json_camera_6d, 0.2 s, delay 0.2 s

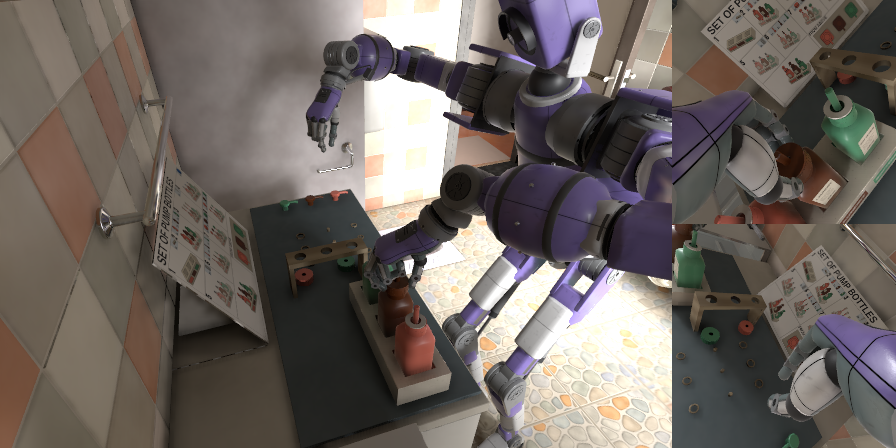R -22 -205 1044, 5 82 58, -55 50 -67, 10, tips 15 29 124, 15 65 125, 6 43 74, -10 40 65. L 108 103 726, 6 82 57, 99 -1 -10, 36, tips 15 -20 124, 24 -72 125, 6 -70 125, -11 -44 55. Base. Camera 1497, -5 -82 -57
{"right": {"position": [-0.022, -0.205, 1.044], "rotation": [0.834, 0.285, -0.473, -0.550, 0.503, -0.666], "gripper": 0.010, "thumb": [0.015, 0.029, 0.124], "index": [0.015, 0.065, 0.125], "middle": [0.006, 0.043, 0.074], "ring": [-0.010, 0.040, 0.065]}, "left": {"position": [0.108, 0.103, 0.726], "rotation": [0.081, -0.571, 0.817, 0.995, -0.006, -0.103], "gripper": 0.036, "thumb": [0.015, -0.020, 0.124], "index": [0.024, -0.072, 0.125], "middle": [0.006, -0.070, 0.125], "ring": [-0.011, -0.044, 0.055]}, "base": [0.000, 0.000, 0.000]}

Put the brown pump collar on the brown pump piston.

{"right": {"position": [-0.022, -0.205, 1.045], "rotation": [0.834, 0.285, -0.473, -0.550, 0.504, -0.666], "gripper": 0.010, "thumb": [0.015, 0.029, 0.124], "index": [0.015, 0.065, 0.125], "middle": [0.007, 0.043, 0.074], "ring": [-0.010, 0.041, 0.066]}, "left": {"position": [0.108, 0.105, 0.727], "rotation": [0.689, -0.446, 0.571, 0.722, 0.358, -0.592], "gripper": 0.021, "thumb": [0.017, -0.045, 0.117], "index": [0.022, -0.056, 0.122], "middle": [0.006, -0.060, 0.121], "ring": [-0.010, -0.043, 0.056]}, "base": [0.000, 0.000, 0.000]}
